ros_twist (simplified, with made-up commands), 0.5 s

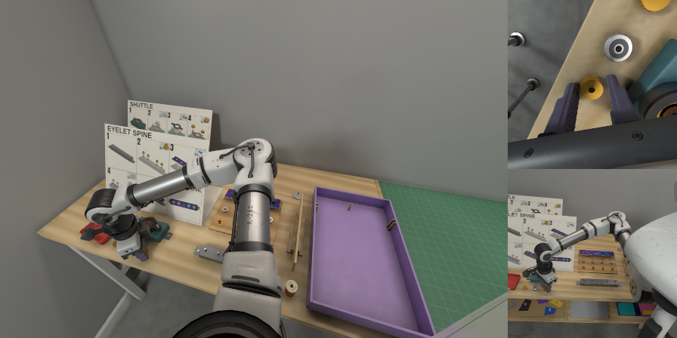R 626 203 14, 1 0 -100, 99 13 0, 34. Base. Camera 250 -28 591, 71 -25 -65, -33 -94 0

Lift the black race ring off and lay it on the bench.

twist: {linear: {x: -0.001, y: 0.001, z: 0.033}, angular: {x: 0.00, y: 0.00, z: -0.16}}
gripper: {position: 0.066}
cmd_vel: {linear: {x: 0.000, y: 0.000}, angular: {z: 0.000}}
